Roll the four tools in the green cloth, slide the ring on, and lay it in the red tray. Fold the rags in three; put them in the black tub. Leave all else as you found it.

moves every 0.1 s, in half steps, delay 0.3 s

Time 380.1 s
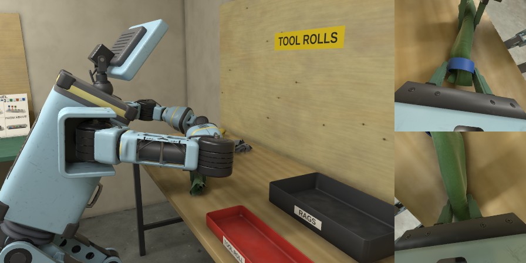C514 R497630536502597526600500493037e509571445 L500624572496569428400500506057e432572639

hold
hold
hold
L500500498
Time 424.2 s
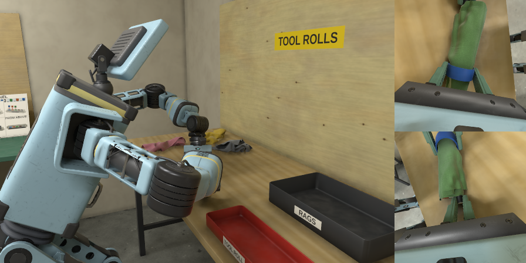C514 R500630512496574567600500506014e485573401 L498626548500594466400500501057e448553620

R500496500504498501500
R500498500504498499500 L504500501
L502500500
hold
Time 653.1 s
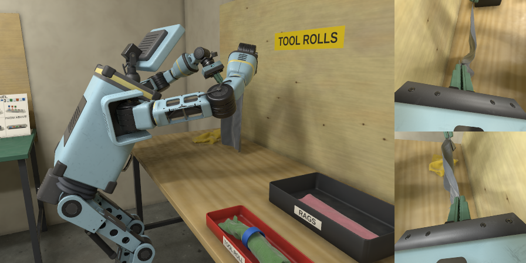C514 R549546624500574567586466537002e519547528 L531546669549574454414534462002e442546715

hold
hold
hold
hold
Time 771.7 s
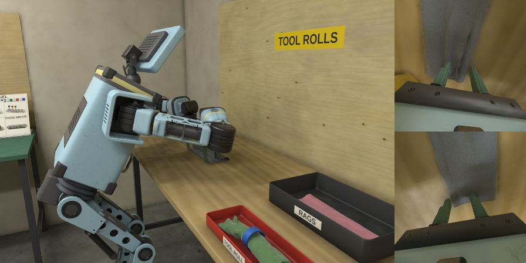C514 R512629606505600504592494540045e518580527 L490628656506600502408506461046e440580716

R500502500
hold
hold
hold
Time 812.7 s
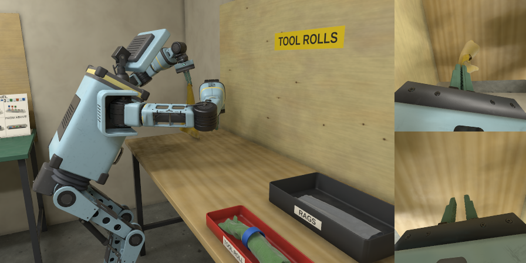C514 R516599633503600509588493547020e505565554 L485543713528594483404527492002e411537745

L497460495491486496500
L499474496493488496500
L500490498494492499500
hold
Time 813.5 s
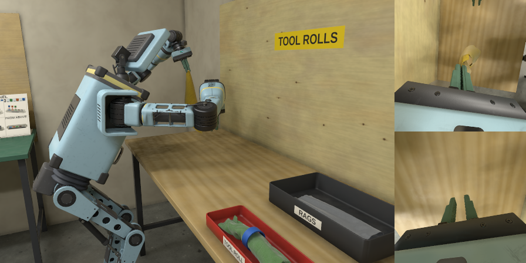C514 R516599633503600509588493547020e505565554 L484530711535591478408529474002e411531743

hold
hold
hold
hold
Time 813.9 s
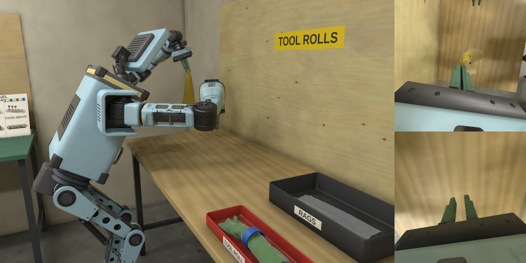C514 R516599633503600509588493547020e505565554 L484530711535591478408529474002e411531743

hold
hold
hold
hold
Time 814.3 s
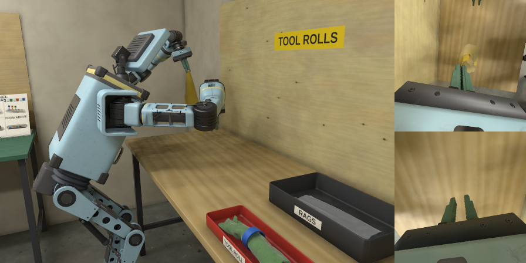C514 R516599633503600509588493547020e505565554 L484530711535591478408529474002e411531743

hold
hold
hold
hold
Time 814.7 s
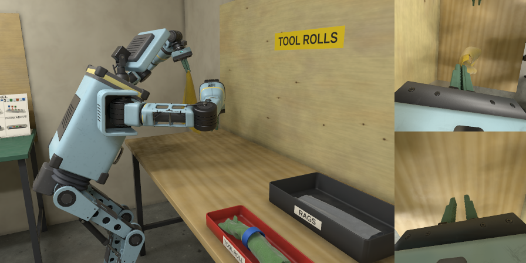C514 R516599633503600509588493547020e505565554 L484530711535591478408529474002e411531743

hold
hold
hold
hold
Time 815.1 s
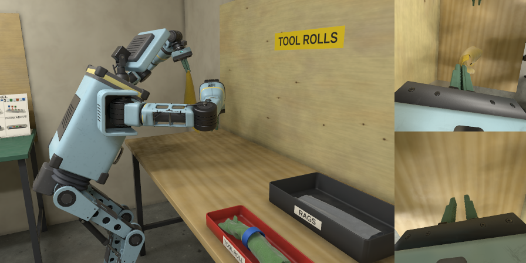C514 R516599633503600509588493547020e505565554 L484530711535591478408529474002e411531743

hold
hold
hold
hold
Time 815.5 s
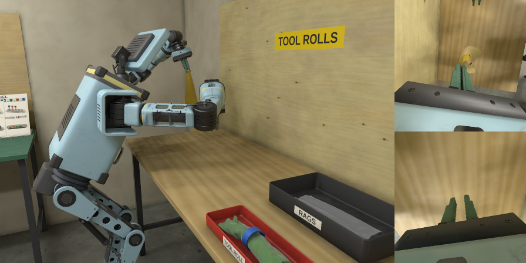C514 R516599633503600509588493547020e505565554 L484530711535591478408529474002e411531743

hold
hold
hold
hold
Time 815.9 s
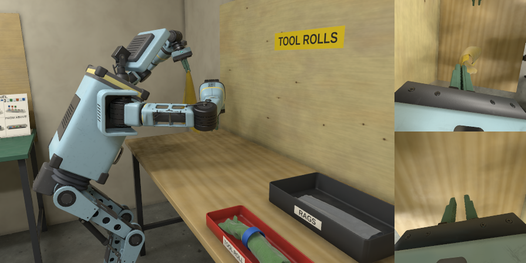C514 R516599633503600509588493547020e505565554 L484530711535591478408529474002e411531743

hold
hold
hold
hold
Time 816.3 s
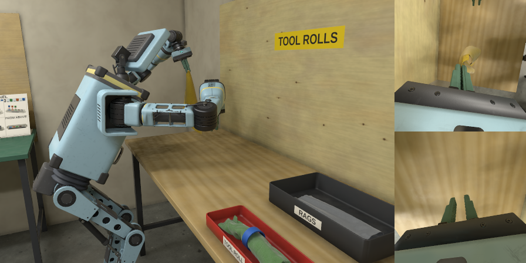C514 R516599633503600509588493547020e505565554 L484530711535591478408529474002e411531743

hold
hold
hold
hold
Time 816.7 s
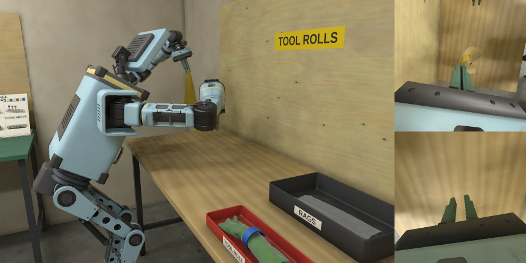C514 R516599633503600509588493547020e505565554 L484530711535591478408529474002e411531743

hold
hold
hold
hold
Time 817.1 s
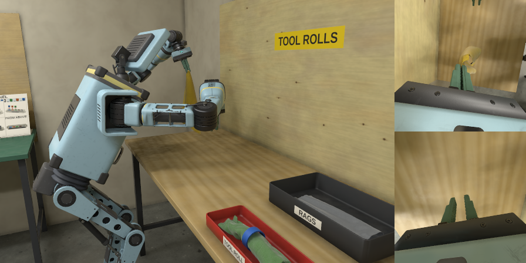C514 R516599633503600509588493547020e505565554 L484530711535591478408529474002e411531743

hold
hold
hold
hold
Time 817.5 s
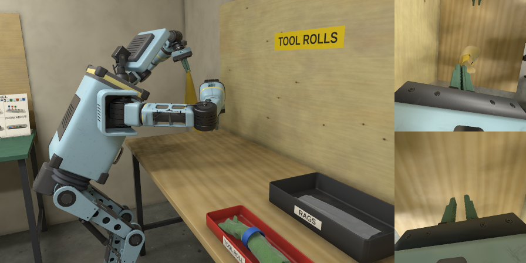C514 R516599633503600509588493547020e505565554 L484530711535591478408529474002e411531743

hold
hold
hold
hold
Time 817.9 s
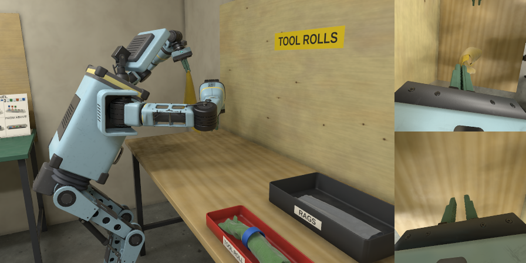C514 R516599633503600509588493547020e505565554 L484530711535591478408529474002e411531743

hold
hold
hold
hold
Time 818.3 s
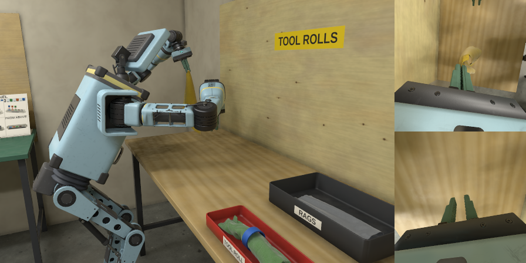C514 R516599633503600509588493547020e505565554 L484530711535591478408529474002e411531743

hold
R500500502504500501500 L500500500498492502500
R499498504507500504503 L500500500495484505500
R497496505509502504500 L500498500493478505500
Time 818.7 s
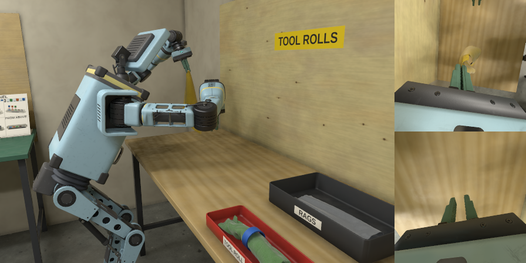C514 R516599633503600509588493547020e505565554 L484530711535591478408529474002e411531743

R496496507509502504500 L500498498491476506500
R496494511511500504500 L500500500491474506500
R495494513513500505503 L500500500491472506500e496492499
R495492513513502505500 L500498500490470508500
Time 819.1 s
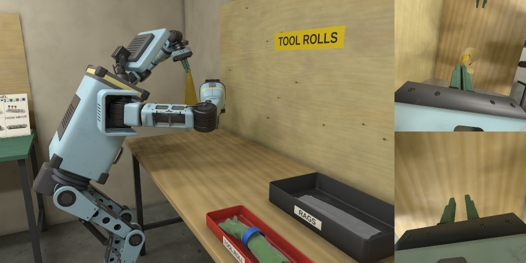C514 R515598635500599516588492546023e504566553 L484530711535591478413523457002e411531743

R493492513513502507500 L500498500488470508500
R493490515513500507500 L500500498488468508500
R494492517515500505503 L500500498488466508500
R494490517515502505500 L500498498488466508500
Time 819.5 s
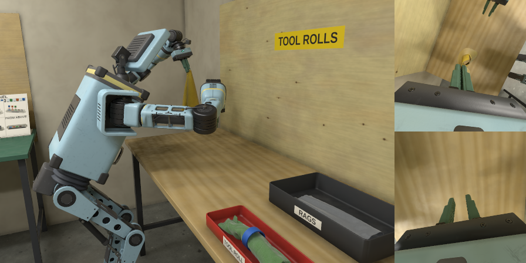C514 R514596637497597525589492544026e504568551 L484529711535591479422515440002e410530743

R492488517515502507500 L500498498486466507500
R492490517515500507500 L500498500486466507500e496492499
R492490517515500505503 L500498500488466508500
R492490517515500505500 L500498498488468508500
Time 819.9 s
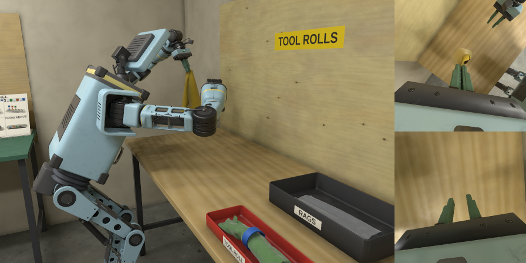C514 R513594641492593537590491543029e504570550 L484529711535591479442503419002e410529743

R492490517515502505500 L500500498488468510500
R494492517515502507500 L500500500488468508500
R495492515513500507500 L500498498488468508500
R493492513513500505500 L500498498488468508500
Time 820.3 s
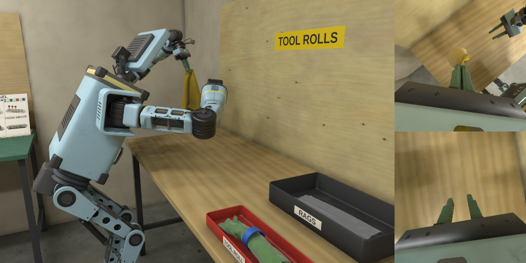C514 R511592645489587547591490541032e503572549 L484529711534592479464492407002e410528742

R493494513513500505503 L500498498489470506500e494492501
R493494515513500505500 L500498500489472506500
R493492515513500505500 L500498500489472506500
R493494515513500505500 L502500500489474506500
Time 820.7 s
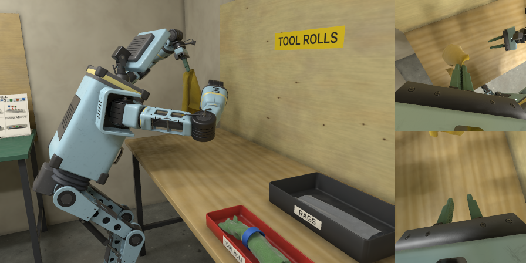C514 R510590648485582555591489540035e503574548 L484529710534592479486482403002e409527742

R493494515515500505500 L502500498491474504500
R493494515515498505500 L500500498491472504500
R493492515515498505503 L500498498489472506500
R492492517513498505500 L500498500489472506500
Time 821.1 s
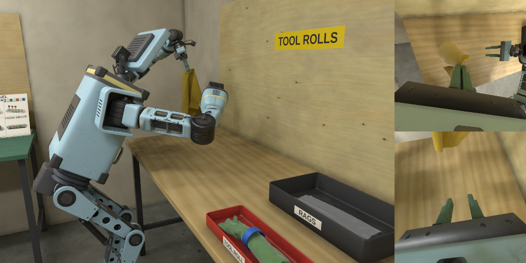C514 R509589651483576563591489539035e502577547 L485529710535591478504475403002e409526742

R492494517514498503500 L500500500488470508500
R492492517516498503500 L500500498488468508500
R491492514515498505500e497510495 L500500498486466507500e494492499
R493492515515498505500 L500500498486466507500
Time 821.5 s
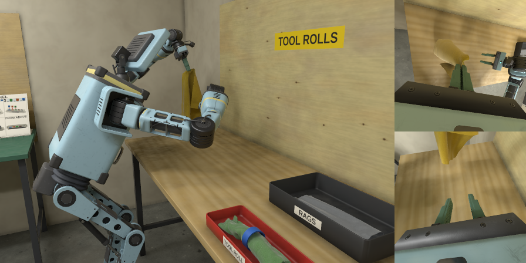C514 R507587655479567571591487539038e501580547 L485528710535591478529467410002e408526742

R493494513514498503500 L500498500486466507500
R493494513514498503500 L500500498486466507500
R493494513513498505503 L500500498488466508500
R493494513513498505500 L500500498488466510500
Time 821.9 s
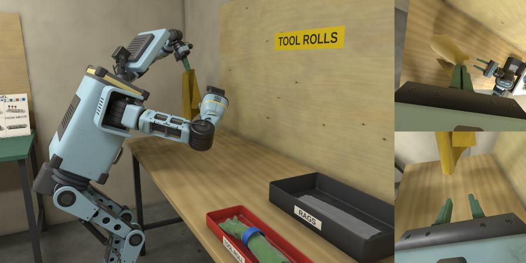C514 R505586658476559577591486539038e500583546 L485528710535591478550462422002e407525742

R494496511514496503500 L500498498486466509500
R494494509514496503500 L500500500486466507500
R496496509512498502500 L500500500488468508500e494490499
R496496507510498502500 L500500500488470508500
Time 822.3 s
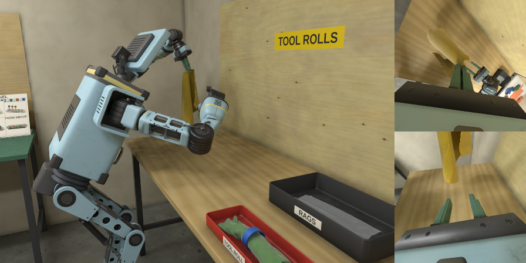C514 R504585661473551582591484539041e499587547 L485528709535591478570459442002e407524742

R497496505509498504500 L500498498488470508500
R497496504509498504500 L500500500490472508500
R499498504508498502500 L500500500491474506500
L500500498491476506500
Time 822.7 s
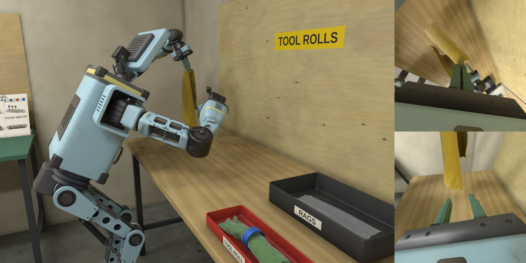C514 R503584662471543585590483540041e498590547 L485528709535591478584459464002e406523742

L500500500491476506500
L500498500493478505500
L500500500495482505500
L500500500497490504500
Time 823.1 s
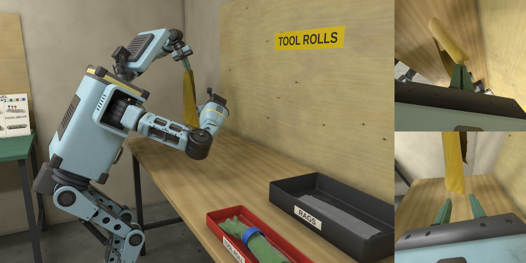C514 R503584663470540586590482540041e498591547 L485528709534591478591462483002e406522741

hold
hold
hold
hold
